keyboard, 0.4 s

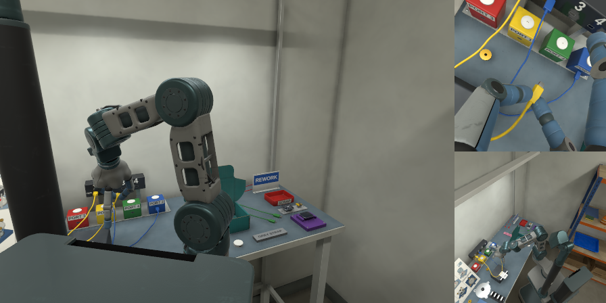R -364 379 798, -16 87 47, 98 10 15, 5, tips 0 -9 155, 99 0 155, 0 15 159, -112 0 147. Base. Camera 543, 0 27 96, 100 0 0

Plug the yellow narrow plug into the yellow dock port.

> a58 r2 w33 i11 q9 l2 x5 index -1 0 1 middle 0 0 -2 ring 8 0 5
